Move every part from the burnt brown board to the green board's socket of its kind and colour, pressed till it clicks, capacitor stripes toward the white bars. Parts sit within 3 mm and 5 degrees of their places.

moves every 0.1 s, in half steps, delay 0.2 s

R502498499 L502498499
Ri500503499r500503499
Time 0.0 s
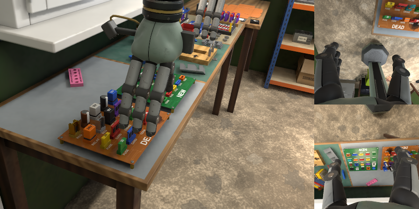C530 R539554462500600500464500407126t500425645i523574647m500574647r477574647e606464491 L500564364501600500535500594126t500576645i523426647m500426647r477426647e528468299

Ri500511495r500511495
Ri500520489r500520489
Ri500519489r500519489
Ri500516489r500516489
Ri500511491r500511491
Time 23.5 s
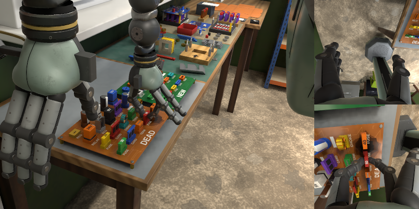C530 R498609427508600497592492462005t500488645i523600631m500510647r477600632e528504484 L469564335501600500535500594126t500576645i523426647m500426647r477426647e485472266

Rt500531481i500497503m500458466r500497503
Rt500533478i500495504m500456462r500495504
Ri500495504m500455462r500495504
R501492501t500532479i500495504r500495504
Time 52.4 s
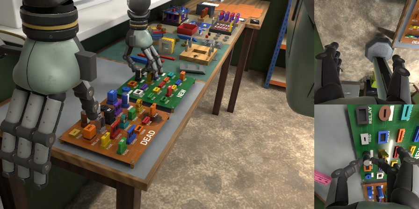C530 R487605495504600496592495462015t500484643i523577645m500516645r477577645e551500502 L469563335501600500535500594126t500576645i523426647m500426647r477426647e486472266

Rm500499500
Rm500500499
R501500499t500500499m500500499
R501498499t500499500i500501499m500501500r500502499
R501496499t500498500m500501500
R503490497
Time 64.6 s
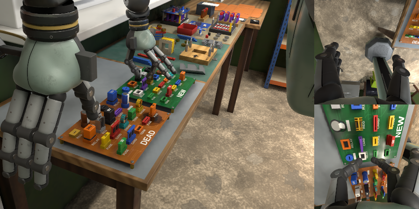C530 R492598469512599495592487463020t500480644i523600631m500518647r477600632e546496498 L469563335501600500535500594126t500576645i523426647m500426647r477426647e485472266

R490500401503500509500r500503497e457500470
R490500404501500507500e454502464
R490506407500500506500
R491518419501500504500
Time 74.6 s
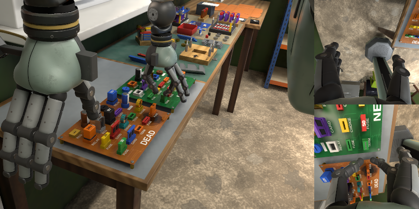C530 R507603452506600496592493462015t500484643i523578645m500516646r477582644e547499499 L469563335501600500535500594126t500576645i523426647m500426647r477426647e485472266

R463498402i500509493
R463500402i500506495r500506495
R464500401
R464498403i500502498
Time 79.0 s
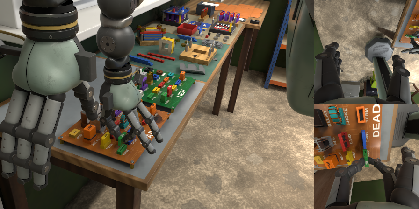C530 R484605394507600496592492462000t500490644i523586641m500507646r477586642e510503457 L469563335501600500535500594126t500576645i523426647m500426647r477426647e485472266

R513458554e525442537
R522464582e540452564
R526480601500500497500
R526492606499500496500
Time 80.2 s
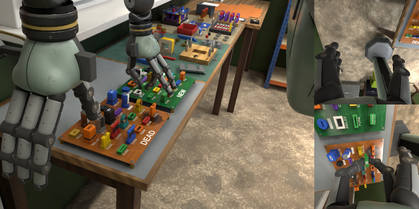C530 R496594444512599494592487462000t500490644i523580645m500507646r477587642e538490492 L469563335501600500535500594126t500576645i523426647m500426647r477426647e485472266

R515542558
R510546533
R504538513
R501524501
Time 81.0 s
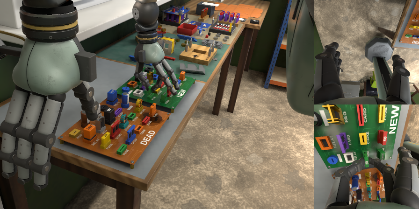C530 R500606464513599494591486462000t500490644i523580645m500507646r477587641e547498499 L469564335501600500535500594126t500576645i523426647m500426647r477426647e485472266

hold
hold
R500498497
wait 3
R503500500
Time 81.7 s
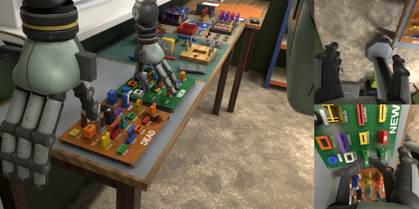C530 R500606463513599494591486462000t500490644i523580645m500507646r477587641e547498499 L469563335501600500535500594126t500576645i523426647m500426647r477426647e485472266

R501504501499502499500
R501506501
R501506499500500500500
R501508499
R500510500
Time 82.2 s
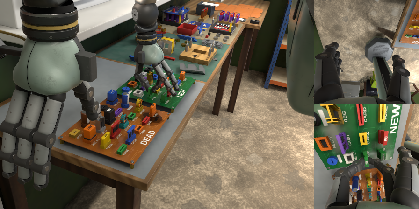C530 R500607464514599493591485461000t500490644i523580645m500507646r477587641e546499499 L469563335501600500535500594126t500576645i523426647m500426647r477426647e485472266

R499514501
R497520503
R497524503t500530481i500499500m500454461
R497526503t500531480m500454462
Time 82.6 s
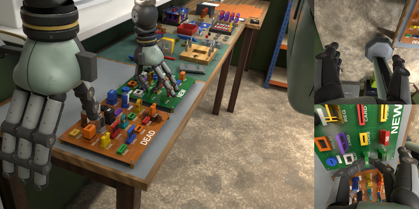C530 R499608464514599494591485462000t500490644i523580645m500507646r477587641e546499498 L469563335501600500535500594126t500576645i523426647m500426647r477426647e485472266

R497522503
R499522501i500499500
hold
hold
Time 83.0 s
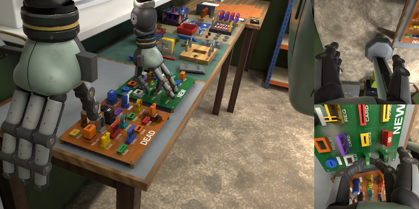C530 R499610464514599494591485462000t500492643i523579645m500509646r477587641e545500498 L469563335501600500535500594126t500576645i523426647m500426647r477426647e485472267

R500512500
R501504499
R501500499
R501496499
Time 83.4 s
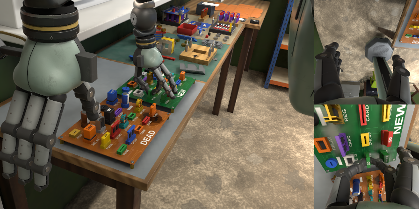C530 R499610464514599494591485461000t500494642i523578645m500510646r477587641e545501498 L469564335501600500535500594126t500576645i523426647m500426647r477426647e485472267

hold
hold
R501496499501500504500
R501494499504500507500
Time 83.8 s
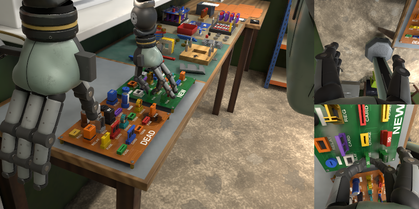C530 R499609464514599494591485462000t500493643i523578645m500510646r477587641e545500498 L469563335501600500535500594126t500576645i523426647m500426647r477426647e485472266

R501494499503500506500
R500494500
hold
R500494500
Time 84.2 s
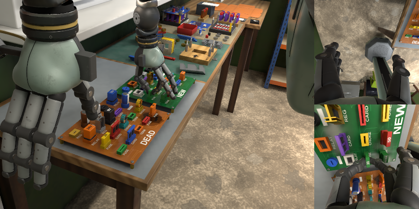C530 R499609464511599495591488461000t500493643i523578645m500510646r477587641e547500499 L469563335501600500535500594126t500576645i523426647m500426647r477426647e485472266

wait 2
R500496500t500516492m500472485r500501499
R500498500t500500499m500499500r500501500
Rt500499500m500500501
Rm500500499r500501499
Rt500500499m500499499
Rt500499500m500499499
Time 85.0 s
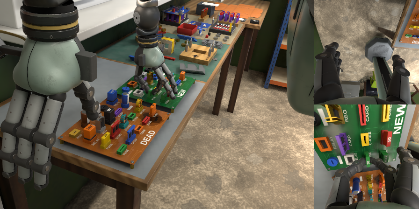C530 R499609464510599495591488461004t500491643i523578645m500512648r477586642e547500499 L469563335501600500535500594126t500576645i523426647m500426647r477426647e485472266

R503496500t500495500i500502499m500503499r500502499
R501490499t500492501i500512494m500505499r500508495
R499474493i500517491r500511492
R496460482t500495501i500516490m500502500r500508494
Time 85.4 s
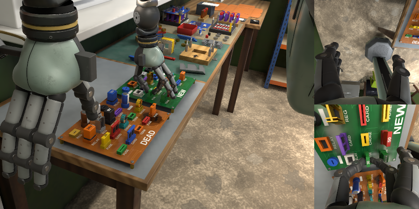C530 R499609464510599495591488461009t500488643i523579644m500514647r477588640e547500499 L469563335501600500535500594126t500576645i523426647m500426647r477426647e485472266

R485460453i500512491r500507495
R474468425500500503500t500498501i500508493r500506495e454482467
R467482409501500504500i500506495
R463492402503500506500r500503497
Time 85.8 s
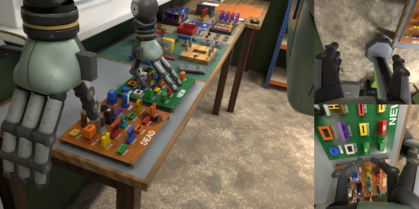C530 R496601457510599495592489461017t500483644i523598633m500517646r477599633e545497498 L469563335501600500535500594126t500576645i523426647m500426647r477426647e485472266

R463500399503500506500
R466500402503500506500r500502498
R469502411501498504500
R471506419500498503500e447508440
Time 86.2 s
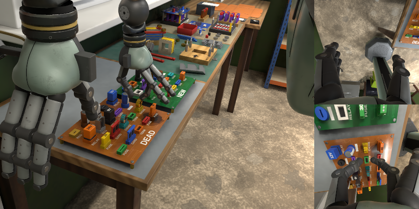C530 R489600439507600497592493461018t500482645i523602629m500517646r477600631e532496487 L469564335501600500535500594126t500576645i523426647m500426647r477426647e485472266

R481514443500500503500e464512457
R490522467e476516470
R496524487
R500518497
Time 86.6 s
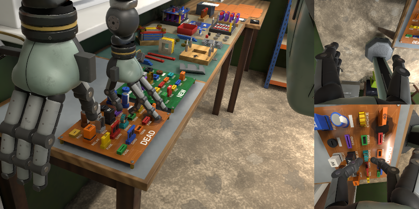C530 R483602422505600498592495462018t500481645i523602629m500517646r477601631e521498476 L469564335501600500535500594126t500576645i523426647m500426647r477426647e485472266

R503510503
hold
hold
R503498500
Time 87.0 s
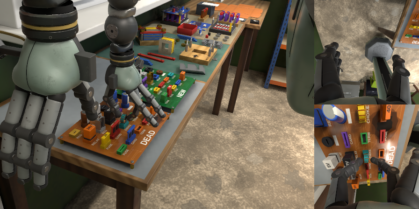C530 R483606420504600498592495462018t500481645i523602629m500517646r477601631e519500474 L469563335501600500535500594126t500576645i523426647m500426647r477426647e485472266

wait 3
R503500503
hold
hold
R503498500
hold
Rt500504500m500497500r500502498
R503502500t500505500m500496500
R503502500499500501500t500505500m500495500
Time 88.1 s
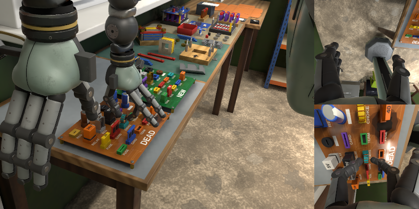C530 R483606420504600498592495462018t500481645i523602629m500517646r477601631e519501474 L469564335501600500535500594126t500576645i523426647m500426647r477426647e485472266

Rt500503500m500495500
Rt500499500m500495500
Rt500499500m500498500
Rt500513495i500498502m500483492r500501499
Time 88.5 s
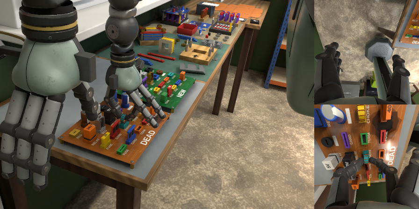C530 R483607420504600497592495462011t500485645i523602629m500513646r477600631e520501474 L469564335501600500535500594126t500576645i523426647m500426647r477426647e485472266

Rt500526487i500494505m500468480r500498502
Rt500533480m500459468r500495504
Ri500494505m500459469r500493505
Ri500494505r500493505
R503494500i500493505r500493505
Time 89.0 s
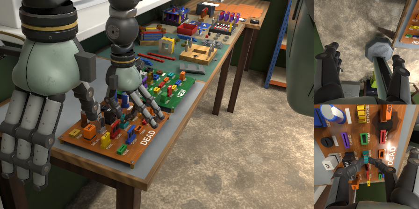C530 R483607420504600497592495462006t500487645i523599632m500510646r477598633e520501474 L469564335501600500535500594126t500576645i523426647m500426647r477426647e485472266

R503490500i500493505r500493504
R503484500
R503476500i500496503r500496503
R503472500t500530482m500458469r500494503
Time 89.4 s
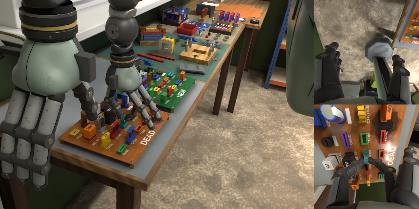C530 R483607420504600497592495462005t500487644i523590639m500510646r477589640e520501474 L469564335501600500535500594126t500576645i523426647m500426647r477426647e485472266

R501474501i500499500r500496502
R504472510i500501499r500499500
R510468524r500499500
R521470547r500497501
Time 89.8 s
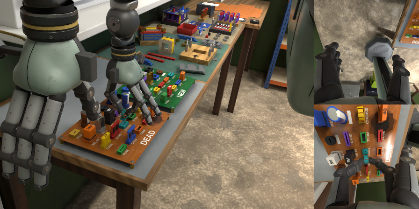C530 R483602420504600497592495462005t500488644i523587641m500510646r477582644e520498475 L469563335501600500535500594126t500576645i523426647m500426647r477426647e485472266

R530478571
R539488588r500497501e557486556
R541494597500500497500
R541498597
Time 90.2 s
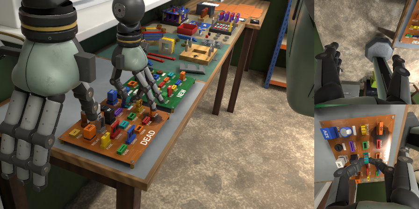C530 R486596429504600497592496462005t500487644i523584643m500510646r477580644e528494483 L469564335501600500535499594126t500576645i523426647m500426647r477426647e485472266

R540500598500500497500
R540500595500500497500
R541498597499500499500e570496540
R541498597499500499500
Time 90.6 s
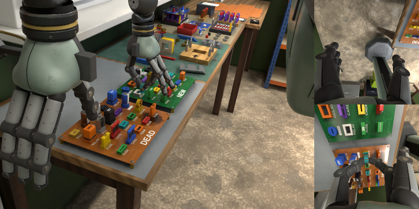C530 R495595450505600497592494462005t500488644i523584643m500510646r477578645e542493495 L469563335501600500535500594126t500576645i523426647m500426647r477426647e486472266

R540498595500500497500
R540498592499500496500
R538500594
R540500595
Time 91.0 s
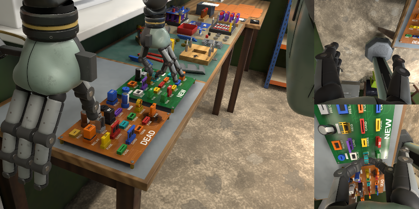C530 R502595468506600496592493462005t500488644i523584643m500510646r477578645e558493504 L469563335501600500535500594126t500576645i523426647m500426647r477426647e486473266

R541498594501500499500e551502515
R540502590500500497500e541500510
R534510584
R530522568
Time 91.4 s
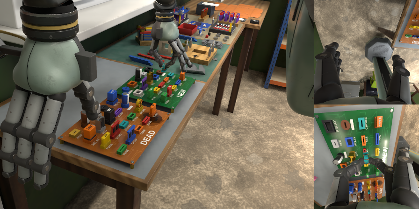C530 R511596492508600495592491462005t500488644i523584643m500510646r477578645e571495508 L469563335501600500535500594126t500576645i523426647m500426647r477426647e485472266

R521530547
R512530527
R506524509
R503516500
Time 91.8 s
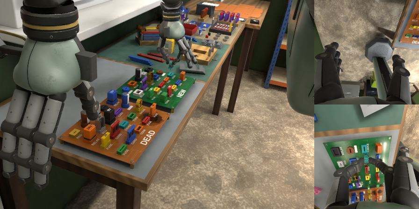C530 R517600507509599495592490462005t500488644i523584643m500510646r477578645e577497510 L469563335501600500535500594126t500576645i523426647m500426647r477426647e485472266

hold
hold
hold
hold
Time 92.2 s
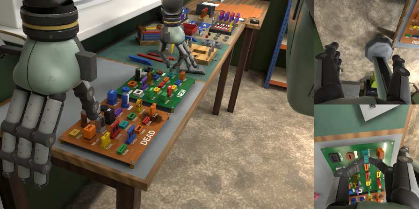C530 R517604508509599495592490462005t500488644i523584643m500510646r477578645e577499510 L469563335501600500535500594126t500576645i523426647m500426647r477426647e485472266

hold
R499496496
hold
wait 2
R501502499
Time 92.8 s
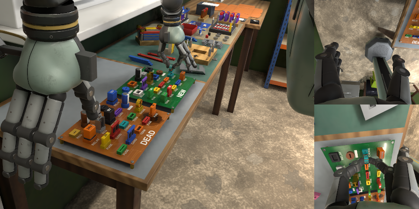C530 R517604508509599495592490462005t500488644i523584643m500510646r477578645e577499510 L469563335501600500535500594126t500576645i523426647m500426647r477426647e485472266

R501504499500502500500
R501506499
R499506499
R501508499
R501508499
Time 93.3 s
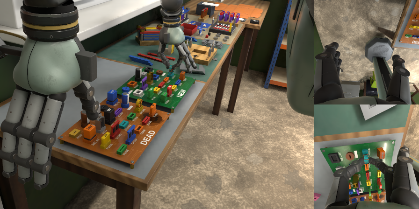C530 R517605508509599495592490461005t500488644i523584643m500510646r477578645e576499510 L469563335501600500535500594126t500576645i523426647m500426647r477426647e485472266

R501512499
R499516499e492514500
R497522500e493518501
R499526501
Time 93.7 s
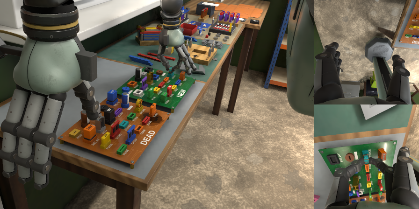C530 R517607508509599495592490461005t500488644i523584643m500510646r477578645e575500510 L469563335501600500535500594126t500576645i523426647m500426647r477426647e485472266

R500526500
R499526499
hold
R501522499
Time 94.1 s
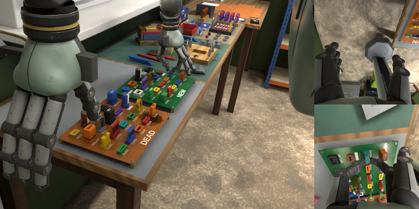C530 R517608508509599495592490461005t500490642i523584643m500512645r477578645e575502510 L469563335501600500535500594126t500576645i523426647m500426647r477426647e485472267

R503514497
R503506497
R503500497
R503496497
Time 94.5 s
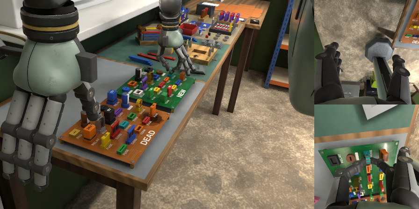C530 R516608508509599495592490461004t500492641i523584643m500514645r477578645e574502510 L469564335501600500535500594126t500576645i523426647m500426647r477426647e485472267

hold
R501496496
hold
hold
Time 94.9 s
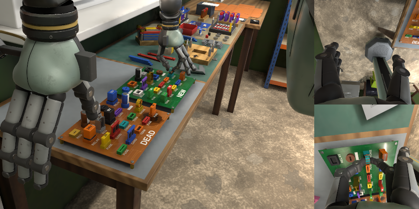C530 R516607508509599495592489461005t500491642i523584643m500513646r477578645e575502510 L469563335501600500535500594126t500576645i523426647m500426647r477426647e485472266

R500496497503500503500
R501496499503500506500
R501494499
hold
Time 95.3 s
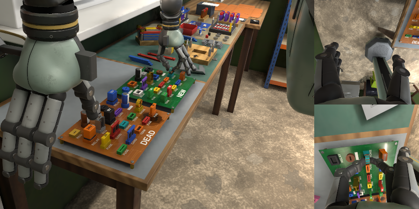C530 R517607508509600495592490461005t500490643i523584643m500513646r477578645e576501510 L469563336501600500535500594126t500576645i523426647m500426647r477426647e485472266

hold
R501498499t500522488i500504498m500464478
R501500499t500508497i500501499m500486495
Rt500499500i500499500m500499500
Rm500500499
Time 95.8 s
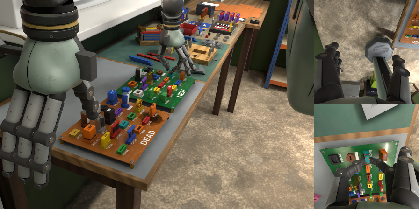C530 R517607508507600496592492461005t500490643i523585643m500512646r477578645e577502510 L469563335501600500535500594126t500576645i523426647m500426647r477426647e485472266

R501500499t500499499m500500499
Ri500501500m500500499
R501496499t500497500i500504498m500502500r500505498
R500490497t500491501i500508495m500506500r500511494
R497472491t500490502i500511492m500507500r500516491
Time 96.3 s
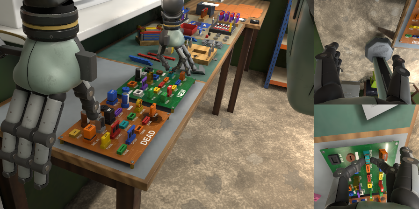C530 R517607508507600496592492461010t500488643i523585643m500515646r477578645e577502510 L469563335501600500535500594126t500576645i523426647m500426647r477426647e485472266

R493458482t500493501i500508494m500504500r500516490
R479458453t500496501i500511491r500513491
R463468425r500508493
R453482409501500501500i500508493r500505496e442486487
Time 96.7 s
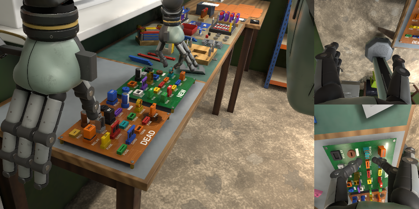C530 R516602507507600496592492461024t500479644i523593637m500521646r477593637e578500510 L469563336501600500535500594126t500576645i523426647m500426647r477426647e485472266

R450494403i500507494e432488482
R452498402i500507494e430490479
R453498403i500504496
R452498402500498503500i500502498
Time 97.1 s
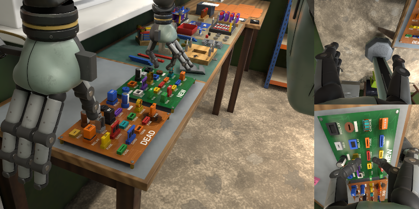C530 R508598491506600497592493461026t500478645i523597634m500521646r477602630e568497508 L469563335501600500535500594126t500576645i523426647m500426647r477426647e485472266

R450498403
R452498402r500500499
R452498402501500501500
R453500403r500501499e421498448
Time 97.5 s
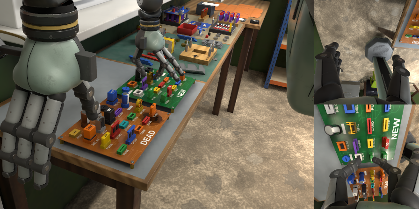C530 R496598468505600497592494462026t500478645i523602629m500521646r477602630e552497502 L469563335501600500535500594126t500576645i523426647m500426647r477426647e485472266

R452498402500500503500e424498443
R453498403500500503500r500503498e427500437
R453498403500500503500r500503497e431508436
R452498405r500502498e434506430
